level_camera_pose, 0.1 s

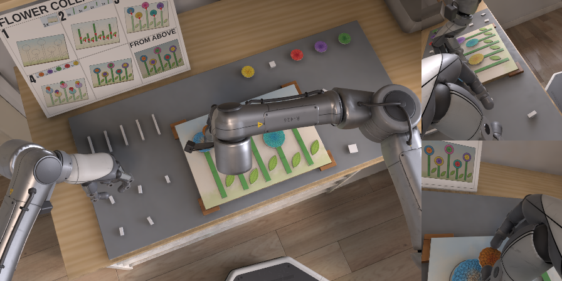R -9 1028 367, -28 96 5, 17 0 99, 14, tips 16 29 122, 18 71 124, 7 47 76, -11 45 67. L -220 940 186, 12 96 -26, -91 0 -41, 9, tips 17 -33 122, 18 -69 124, 7 -47 80, -11 -43 71. Base. Camera 1089, 0 95 31, 100 0 0
R498757342472596505517500599014t500500500i500500500m500500500r500500500 L445735297512596474409500459009t500500500i500500500m500500500r500500500 B500500500

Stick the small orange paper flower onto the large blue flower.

R494760338472596505517500599011t500503500i500498499m500500499 Lt500499500m500499500
